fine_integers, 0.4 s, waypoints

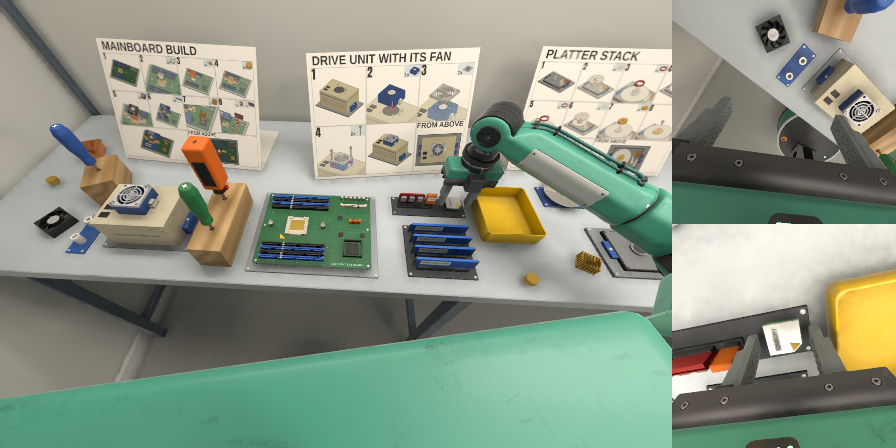R 515 -359 879, 0 0 -100, -21 -98 0, 54. L 538 564 1119, -1 0 -100, 33 -94 0, 110. Base. Camera 127 -9 1373, 58 -8 -81, -13 -99 0
51539,-35940,87890,-31237,3297,-24,5367,53797,56409,111901,30947,5251,-107,11000,0,0,0

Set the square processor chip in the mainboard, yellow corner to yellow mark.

51506,-35963,87908,-31242,3293,-24,3467,53796,56410,111898,30945,5251,-105,11000,0,0,0
